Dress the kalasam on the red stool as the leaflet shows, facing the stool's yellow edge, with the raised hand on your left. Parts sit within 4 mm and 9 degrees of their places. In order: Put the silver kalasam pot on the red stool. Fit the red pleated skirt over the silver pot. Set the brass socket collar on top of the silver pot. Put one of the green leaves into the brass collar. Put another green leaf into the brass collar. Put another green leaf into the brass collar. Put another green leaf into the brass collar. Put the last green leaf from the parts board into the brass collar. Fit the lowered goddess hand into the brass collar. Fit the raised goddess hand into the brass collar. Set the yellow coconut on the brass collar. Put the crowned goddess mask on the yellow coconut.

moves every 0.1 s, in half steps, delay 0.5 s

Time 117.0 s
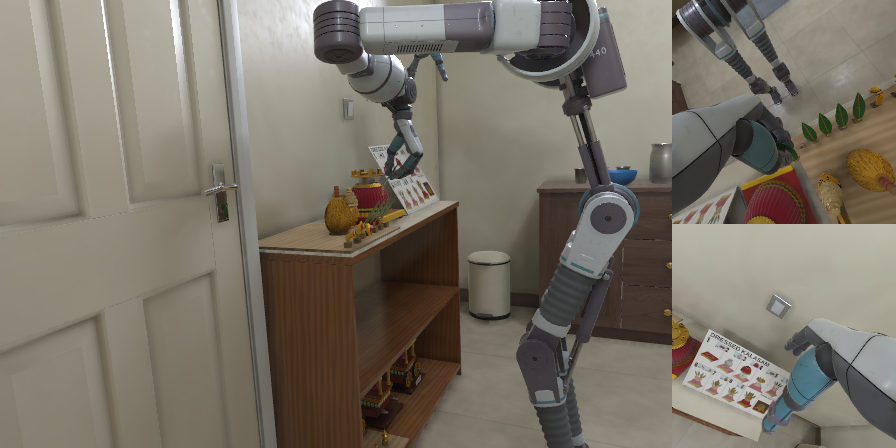C509 R595444779500600500412500548119t521486652i530630654m506630655e722438769 L543527657448582521424443532000t522453653i533433654m510435655e505437564

L485452603497422500500e524478589
L483468609497424500500e528486590
L481484615500428500500e531496593
L481492615500436500500e536502591
L484502608500456500500e537510589
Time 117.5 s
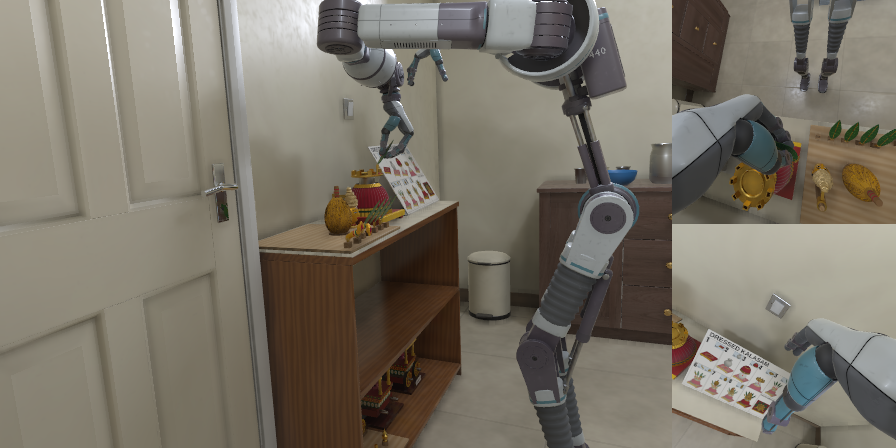C509 R595444780500600500412500548119t521486652i530630654m506630655e722438769 L540511679446582482420443481000t522453653i533433654m510435655e507429587

L486506596502476501500e538514582
L490518576e534520568
L492520559
L494522535502502501500
L496518517
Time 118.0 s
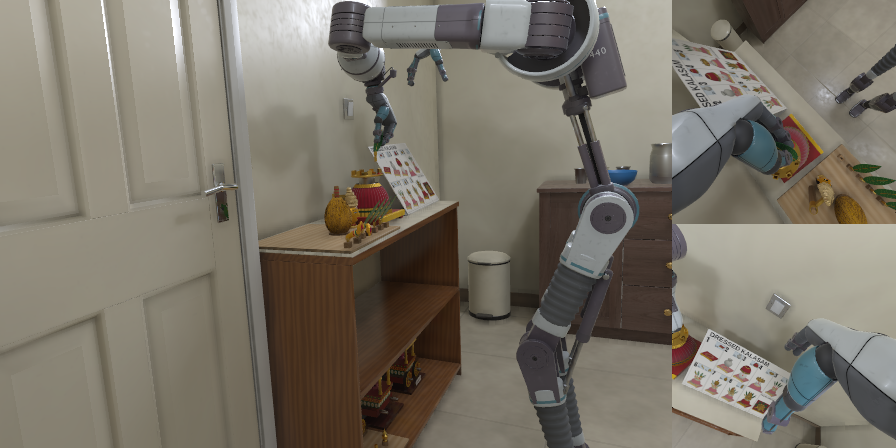C509 R595444780500600500412500548119t521486652i530630654m506630655e722438769 L536502710473581447453441434000t522453653i533433654m510435655e518427617

L496510507
L499504502
hold
L500500500502500501500
L500500500
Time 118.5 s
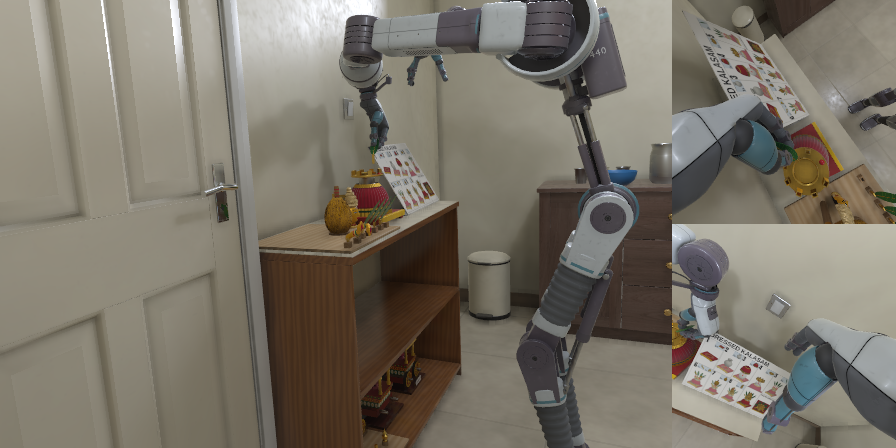C509 R595444780500600500412500548119t521486652i530630654m506630655e722438769 L534506726477581445458441431000t522453653i533433654m510435655e524431629

hold
hold
L497502500
L496504499t501495499i500502500m499504498
L496506499502500501500
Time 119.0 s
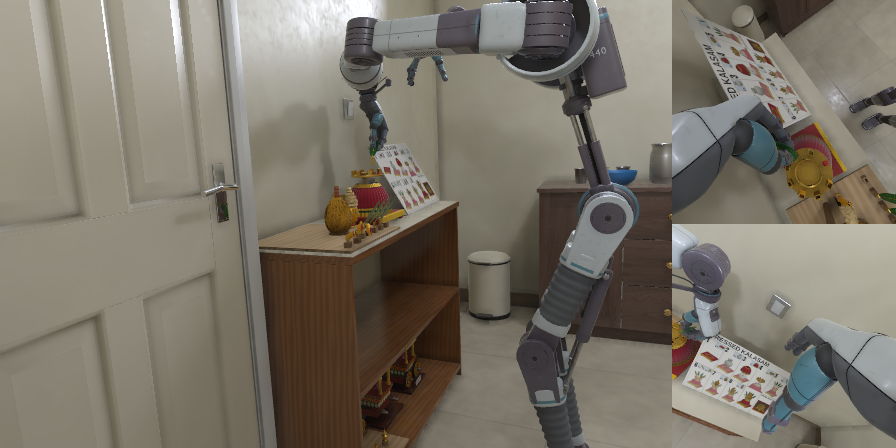C509 R595444780500600500412500548119t521486652i530630654m506630655e722438768 L534507727476581446458441431000t522453653i533433654m510435655e524432630

L494508500
L496508499
L498510499
L500510500
L502510501
